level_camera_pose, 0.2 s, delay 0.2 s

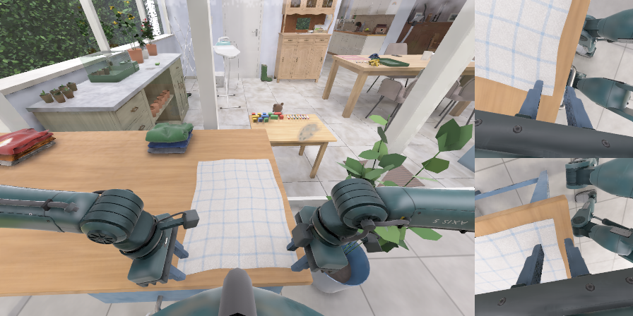R 132 429 168, -27 96 0, 2 0 -100, 33. L -126 429 151, 26 96 2, 7 0 -100, 33. Base. Head 0 39. Camera 1303, 0 63 78, 100 0 0
R533607292473596500502500400033 L469607288526596502507500400033 B500500500 E500500

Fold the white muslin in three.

R533614292 L469613288
